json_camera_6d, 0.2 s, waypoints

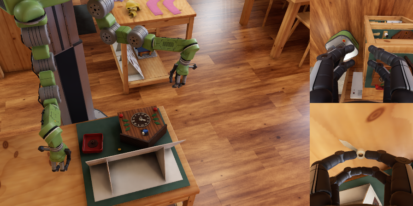R -436 300 1413, 0 70 71, 10 -71 70, 12, tips 19 -15 130, 18 13 131, -18 6 130, -18 -6 130. L 117 -113 1689, -27 71 65, 28 70 -66, 27, tips 18 21 147, 18 -22 146, -18 -22 146, -18 22 146. Base. Camera 1277, 3 -69 -72
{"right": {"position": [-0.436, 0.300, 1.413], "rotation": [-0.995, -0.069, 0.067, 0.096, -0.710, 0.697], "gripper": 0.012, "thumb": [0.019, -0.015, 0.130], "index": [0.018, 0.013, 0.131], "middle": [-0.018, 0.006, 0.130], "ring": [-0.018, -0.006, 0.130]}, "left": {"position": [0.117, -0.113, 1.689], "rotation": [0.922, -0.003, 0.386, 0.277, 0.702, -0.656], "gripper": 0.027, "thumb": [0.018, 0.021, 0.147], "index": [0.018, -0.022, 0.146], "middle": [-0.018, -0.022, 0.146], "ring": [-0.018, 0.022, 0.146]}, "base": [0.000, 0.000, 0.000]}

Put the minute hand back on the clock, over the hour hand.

{"right": {"position": [-0.395, 0.269, 1.421], "rotation": [-0.995, -0.071, 0.070, 0.099, -0.715, 0.692], "gripper": 0.000, "thumb": [0.019, -0.005, 0.125], "index": [0.018, -0.003, 0.121], "middle": [-0.018, -0.008, 0.121], "ring": [-0.018, 0.008, 0.120]}, "left": {"position": [0.117, -0.113, 1.689], "rotation": [0.922, -0.002, 0.387, 0.277, 0.701, -0.657], "gripper": 0.027, "thumb": [0.018, 0.021, 0.146], "index": [0.018, -0.021, 0.146], "middle": [-0.018, -0.022, 0.146], "ring": [-0.018, 0.021, 0.146]}, "base": [0.000, 0.000, 0.000]}
